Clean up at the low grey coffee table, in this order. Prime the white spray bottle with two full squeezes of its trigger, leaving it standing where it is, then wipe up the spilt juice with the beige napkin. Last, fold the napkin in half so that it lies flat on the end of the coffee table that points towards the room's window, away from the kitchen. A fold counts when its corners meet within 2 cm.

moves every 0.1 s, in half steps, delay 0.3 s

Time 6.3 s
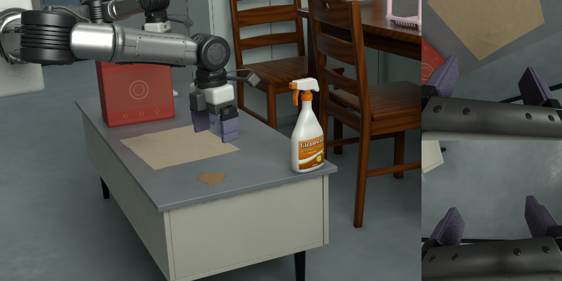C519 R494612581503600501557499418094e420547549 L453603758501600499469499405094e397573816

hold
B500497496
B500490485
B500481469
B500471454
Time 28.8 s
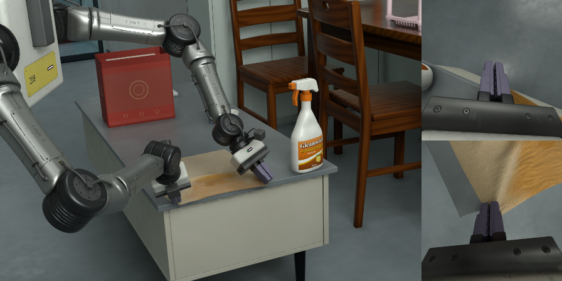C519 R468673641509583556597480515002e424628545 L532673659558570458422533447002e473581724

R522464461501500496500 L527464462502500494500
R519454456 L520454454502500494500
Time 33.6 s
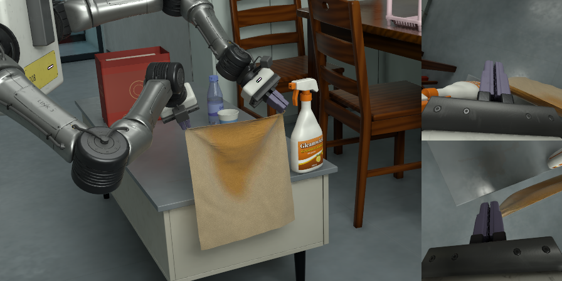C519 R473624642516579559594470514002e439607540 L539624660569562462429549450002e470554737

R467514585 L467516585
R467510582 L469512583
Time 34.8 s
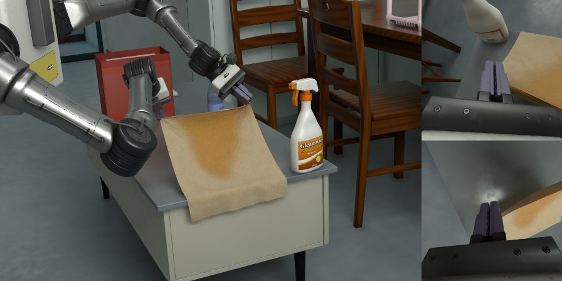C519 R453629695516579559594470514002e446617589 L518629712569562462429549450002e438556777

R493500518 L493500518
L499500504
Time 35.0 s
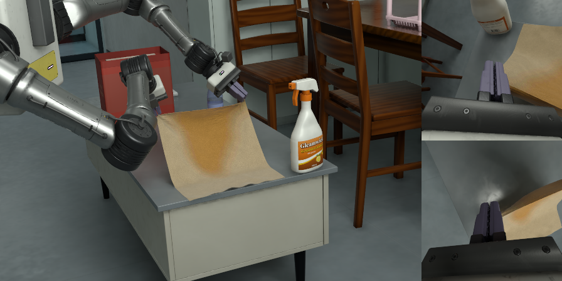C519 R450629702516579559594470514002e445616596 L516629719569562462429549450002e432555780

hold
hold
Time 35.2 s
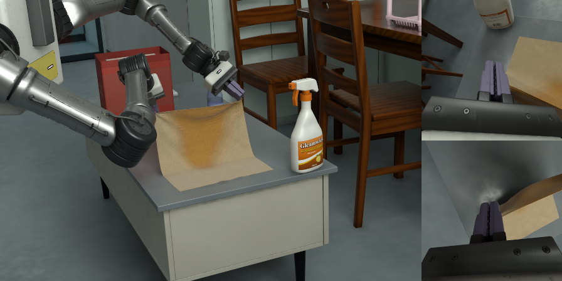C519 R449629704516579559594470514002e444616599 L515629721569562462428549450002e430555782

hold
hold
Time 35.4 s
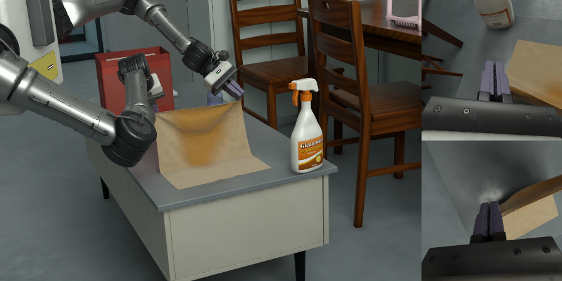C519 R449629704516579559594470514002e444616599 L515629721569562462429549450002e430555782

hold
hold
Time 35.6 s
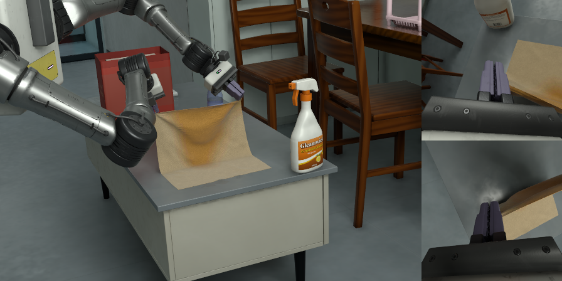C519 R449629704516579559594470514002e444616599 L515629721569562462429549450002e430555782

hold
hold
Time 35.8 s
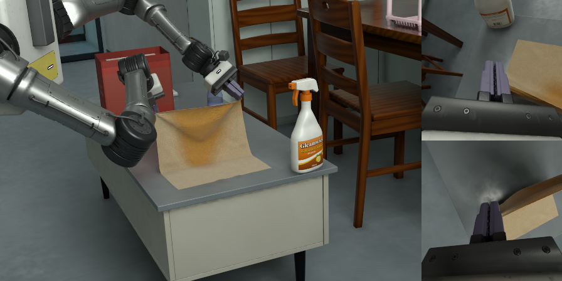C519 R449629704516579559594470514002e444616599 L515629721569562462429549450002e430555782

hold
hold
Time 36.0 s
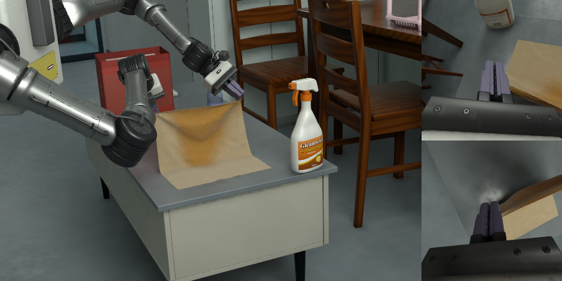C519 R449629704516579559594470514002e444616599 L515629721569562462429549450002e430555782

hold
hold
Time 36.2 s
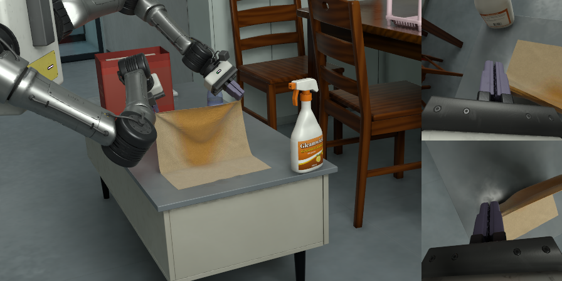C519 R449629704516579559594470514002e444616599 L515629721569562462429549450002e430555782

R506502487498498499500 L506506490498498499500
R513510472498494499500 L514516478496496499500
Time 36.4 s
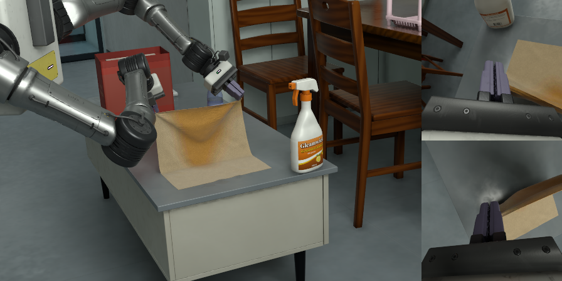C519 R449629704516579559594470514002e444616599 L515629721569562462429549450002e430555782

R523526451497494500500 L522536458497494500500
R527544437499494502500 L528552442497494500500
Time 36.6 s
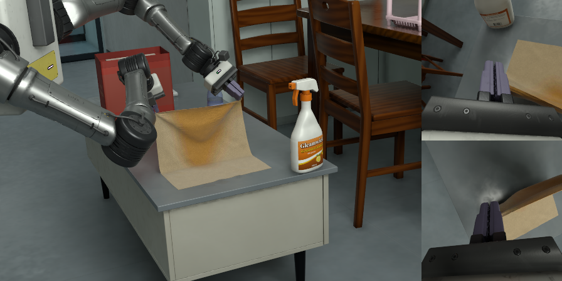C519 R450630703516579559594470515002e445616598 L515629721569562462429549449002e431556781

R531560429499496502500 L529562435497496503500
R528570430 L527566437497500503500
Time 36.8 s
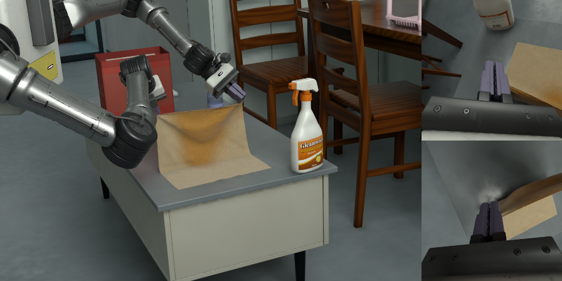C519 R452632699515580558594470517002e445616593 L517633717570561463430548447002e434559779

R527572434497500503500 L526566441497500503500
R525570440499500504500 L525566443499500504500
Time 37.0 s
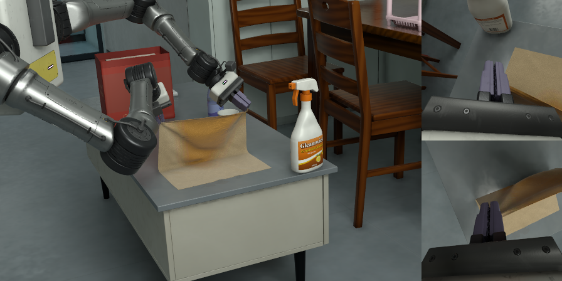C519 R455638692514580558594470519002e444618585 L520639710570562463430547446002e441564775

R525566445499500504500 L523562448498500506500
R524564450498500506500 L522560453498500509500
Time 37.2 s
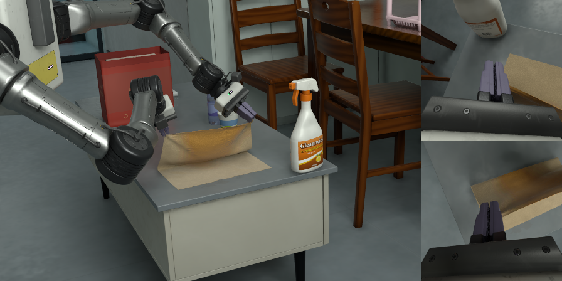C519 R458645685513580558594471519002e442620578 L523646704569562462429545445002e446570770

R520560454498500506500 L519558459497500510500
R517556462498500506500 L517556465497500510500
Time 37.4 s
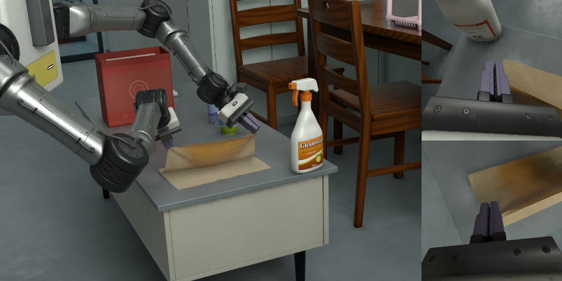C519 R461652679512581558594473519002e440622572 L526653698567563462428543445002e451574765

R513552472498500506500 L512550476496500507500
R508548481 L507544485496500507500
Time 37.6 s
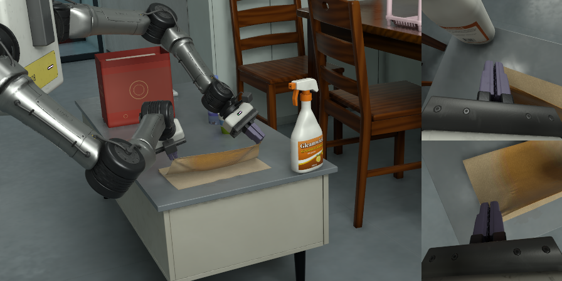C519 R463659674510582557595475520002e439623568 L528659694565565461427540445002e455578759

R505542491497500503500 L502538494498500506500
R501536498 L501534498499500504500
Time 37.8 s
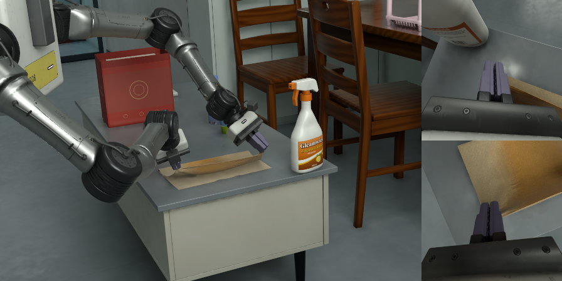C519 R465665670508582556595478520002e438624566 L530666690563567460426536444002e457581755

R500526500499500502500 L500526500
R500520500 L500516500500500503500
